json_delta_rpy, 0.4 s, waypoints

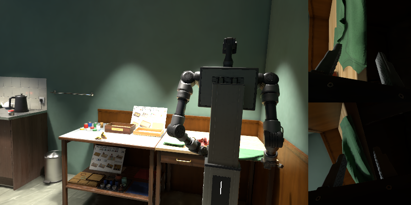R 301 -353 809, 94 -15 -31, -30 5 -95, 50. L 296 28 809, 74 -58 -35, -27 22 -94, 63. Base. Camera -1485 81 1423, 96 26 -12, 27 -96 3

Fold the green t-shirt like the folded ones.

{"right": {"position": {"x": 33.4, "y": -8.6, "z": -3.0}}, "left": {"position": {"x": 26.7, "y": -23.8, "z": -6.7}, "rotation": {"roll": -0.6, "pitch": -0.6, "yaw": 1.0}}, "base": {"forward": 0.2, "left": 0.0, "turn_left": 0.0}}
